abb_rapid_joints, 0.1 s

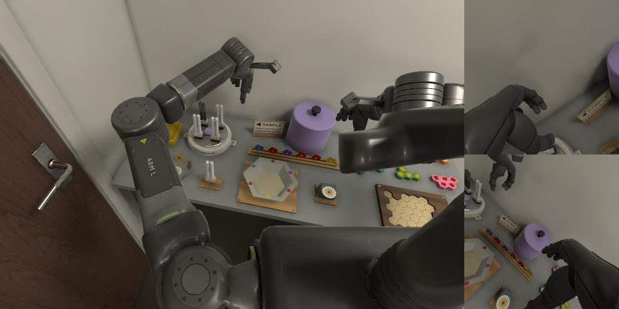R joints 104 43 -77 129 -108 98 -97, 403 -120 277, 0 0 -100, 100 0 0, 96, tips 15 -12 123, 21 106 124, 4 106 125, -13 107 122, -28 104 102. L joints 94 29 -85 73 68 -65 37, 653 130 199, 0 -1 -100, -98 20 0, 44, tips 15 -17 124, 24 -76 126, 6 -76 125, -10 -40 66, -21 -39 60. Torso joints 280. Base. Camera -50 188 741, 63 -2 -78, 0 -100 3
T_ROB_R: MoveAbsJ [103.9,42.6,-76.8,129.0,-107.8,97.9,-97.1], vmax, fine, tool0;
T_ROB_R: g_MoveTo 96.0;
T_ROB_R: Set_thumb [14.9,-12.0,123.1];
T_ROB_R: Set_index [21.1,105.6,124.2];
T_ROB_R: Set_middle [3.9,106.3,125.3];
T_ROB_R: Set_ring [-12.5,106.7,121.6];
T_ROB_R: Set_little [-28.2,104.4,102.2];
T_ROB_L: MoveAbsJ [93.7,28.6,-84.6,72.9,68.0,-64.7,36.7], vmax, fine, tool0;
T_ROB_L: g_MoveTo 44.0;
T_ROB_L: Set_thumb [14.9,-16.9,124.2];
T_ROB_L: Set_index [23.8,-75.7,125.8];
T_ROB_L: Set_middle [6.3,-76.0,125.2];
T_ROB_L: Set_ring [-10.0,-40.1,66.1];
T_ROB_L: Set_little [-21.2,-38.9,59.7];
Set_torso [279.9];
Set_base [0.0,0.0,0.0];

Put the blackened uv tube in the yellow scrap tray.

T_ROB_R: MoveAbsJ [103.8,42.6,-76.9,129.0,-107.9,97.9,-97.1], vmax, fine, tool0;
T_ROB_L: MoveAbsJ [92.9,34.1,-83.5,72.0,70.7,-62.9,29.8], vmax, fine, tool0;
T_ROB_L: Set_thumb [15.0,-17.8,124.2];
T_ROB_L: Set_index [23.8,-75.8,125.8];
T_ROB_L: Set_middle [6.3,-76.1,125.1];
T_ROB_L: Set_ring [-10.2,-39.9,65.2];
T_ROB_L: Set_little [-20.9,-38.8,59.8];
